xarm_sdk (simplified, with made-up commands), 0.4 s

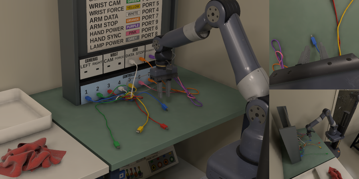R 549 8 69, -12 2 -99, 18 98 0, 28. Base. Camera -600 1119 795, 71 -58 -40, -63 -78 2
arm.set_servo_cartesian([549.2, 7.8, 69.0, -179.8, -6.7, 169.7])
arm.set_gripper_position(214)
base.move(0.0, 0.0, 0.0)

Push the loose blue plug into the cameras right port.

arm.set_servo_cartesian([549.9, 7.4, 66.1, -179.6, -6.5, 169.8])
